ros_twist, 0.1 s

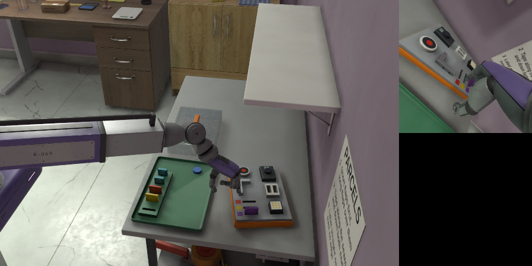R 706 272 86, 2 -22 -98, 100 7 1, 38, tips 15 8 122, 15 86 123, 6 36 87, -9 31 78, -18 32 70. Base. Camera 752 -658 997, -12 80 -59, 99 15 0

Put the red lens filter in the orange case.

twist: {linear: {x: -0.241, y: 0.018, z: 0.003}, angular: {x: -0.40, y: -0.03, z: -0.13}}
gripper: {position: 0.038}
thumb: {thumb_x: 0.000, thumb_y: 0.000, thumb_z: 0.000}
index: {index_x: 0.000, index_y: 0.000, index_z: 0.000}
middle: {middle_x: 0.000, middle_y: 0.000, middle_z: 0.000}
ring: {ring_x: 0.000, ring_y: 0.000, ring_z: 0.000}
little: {little_x: 0.000, little_y: 0.000, little_z: 0.000}
cmd_vel: {linear: {x: 0.000, y: 0.000}, angular: {z: 0.00}}
